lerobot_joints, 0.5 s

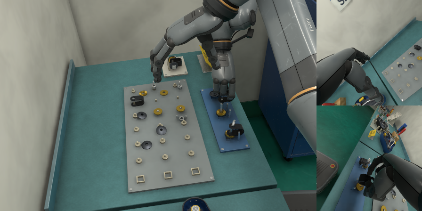R joints 24 75 -56 134 75 -46 -31, 370 -134 96, -1 -4 -100, 6 100 -4, 7, tips 17 28 108, 25 60 110, 6 45 64, -14 43 57. L joints 53 54 -40 137 49 -104 75, 497 92 369, 0 0 -100, -100 0 0, 96, tips 17 13 122, 29 -106 123, 6 -107 125, -18 -107 121. Torso joints 744. Camera 516 642 753, 7 -75 -66, -100 -1 -8
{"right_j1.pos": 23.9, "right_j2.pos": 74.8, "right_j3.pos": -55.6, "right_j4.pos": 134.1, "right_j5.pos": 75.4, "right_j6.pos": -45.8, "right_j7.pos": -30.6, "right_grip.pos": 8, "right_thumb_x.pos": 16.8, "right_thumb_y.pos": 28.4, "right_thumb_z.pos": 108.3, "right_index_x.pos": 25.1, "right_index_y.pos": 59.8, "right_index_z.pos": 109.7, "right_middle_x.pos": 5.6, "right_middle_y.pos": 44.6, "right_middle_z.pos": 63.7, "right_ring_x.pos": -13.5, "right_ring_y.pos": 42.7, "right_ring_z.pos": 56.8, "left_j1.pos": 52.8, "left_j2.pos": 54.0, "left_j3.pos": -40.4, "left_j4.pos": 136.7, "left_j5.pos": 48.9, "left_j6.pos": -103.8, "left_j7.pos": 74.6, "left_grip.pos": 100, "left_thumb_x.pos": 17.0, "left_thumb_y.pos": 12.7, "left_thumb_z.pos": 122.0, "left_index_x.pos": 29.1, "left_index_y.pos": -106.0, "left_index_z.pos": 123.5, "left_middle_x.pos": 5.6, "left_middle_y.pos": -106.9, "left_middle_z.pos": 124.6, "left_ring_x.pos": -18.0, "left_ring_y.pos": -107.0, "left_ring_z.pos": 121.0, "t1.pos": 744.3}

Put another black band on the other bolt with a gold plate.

{"right_j1.pos": 22.9, "right_j2.pos": 72.9, "right_j3.pos": -57.1, "right_j4.pos": 131.9, "right_j5.pos": 73.3, "right_j6.pos": -44.9, "right_j7.pos": -31.7, "right_grip.pos": 0, "right_thumb_x.pos": 19.4, "right_thumb_y.pos": 44.9, "right_thumb_z.pos": 100.6, "right_index_x.pos": 24.1, "right_index_y.pos": 44.1, "right_index_z.pos": 100.3, "right_middle_x.pos": 5.6, "right_middle_y.pos": 44.6, "right_middle_z.pos": 64.1, "right_ring_x.pos": -13.4, "right_ring_y.pos": 42.2, "right_ring_z.pos": 57.3, "left_j1.pos": 52.8, "left_j2.pos": 54.0, "left_j3.pos": -40.4, "left_j4.pos": 136.7, "left_j5.pos": 48.8, "left_j6.pos": -103.8, "left_j7.pos": 74.6, "left_grip.pos": 100, "left_thumb_x.pos": 17.0, "left_thumb_y.pos": 12.7, "left_thumb_z.pos": 122.0, "left_index_x.pos": 29.1, "left_index_y.pos": -106.0, "left_index_z.pos": 123.5, "left_middle_x.pos": 5.6, "left_middle_y.pos": -106.9, "left_middle_z.pos": 124.6, "left_ring_x.pos": -18.0, "left_ring_y.pos": -107.0, "left_ring_z.pos": 121.0, "t1.pos": 744.3}
